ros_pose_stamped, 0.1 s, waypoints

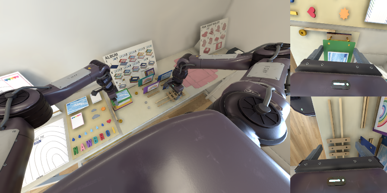R 368 -432 78, 0 1 -100, 100 -1 0, 110. L 540 -30 91, 0 0 -100, 100 -1 0, 99. Base. Head -31 58. Camera 115 -39 701, 45 -27 -85, -51 -86 0
right_pose: {position: {x: 0.3677, y: -0.4320, z: 0.0778}, orientation: {x: -0.710, y: -0.704, z: -0.002, w: 0.002}}
right_gripper: {position: 0.1100}
left_pose: {position: {x: 0.5400, y: -0.0295, z: 0.0909}, orientation: {x: -0.711, y: -0.704, z: -0.001, w: 0.001}}
left_gripper: {position: 0.0987}
base: {forward: 0.0000, left: 0.0000, turn_left: 0.000}
head: {pan: -0.537, tilt: 1.012}

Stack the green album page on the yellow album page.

right_pose: {position: {x: 0.3669, y: -0.4320, z: 0.0785}, orientation: {x: -0.710, y: -0.704, z: -0.002, w: 0.002}}
left_pose: {position: {x: 0.5399, y: -0.0213, z: 0.0858}, orientation: {x: -0.712, y: -0.702, z: -0.001, w: 0.000}}
left_gripper: {position: 0.0877}
base: {forward: -0.0001, left: -0.0002, turn_left: 0.000}
head: {pan: -0.524, tilt: 1.008}
